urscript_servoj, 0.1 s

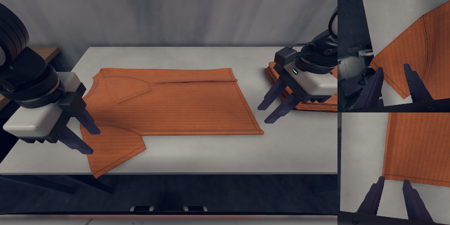R joints 105 66 -94 115 -81 96 -41, 403 -305 81, 0 0 -100, 100 0 0, 41. L joints 113 58 -97 136 -72 90 167, 304 205 91, 0 0 -100, 100 0 0, 45. Torso joints 247. Base. Head 0 52. Camera 145 0 409, 62 0 -78, 0 -100 0
servoj([1.8298, 1.1512, -1.6491, 1.9990, -1.4143, 1.6701, -0.7195]) # right
rq_move(174) # right
servoj([1.9804, 1.0088, -1.6887, 2.3670, -1.2593, 1.5760, 2.9188]) # left
rq_move(166) # left
set_torso([0.247])
set_base([0.000, 0.000, 0.0000])
set_head([0.0015, 0.9019])

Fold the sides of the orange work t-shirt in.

servoj([1.8290, 1.1513, -1.6490, 1.9984, -1.4130, 1.6708, -0.7206]) # right
servoj([1.9775, 1.0101, -1.6897, 2.3667, -1.2601, 1.5751, 2.9168]) # left
set_head([0.0004, 0.9019])
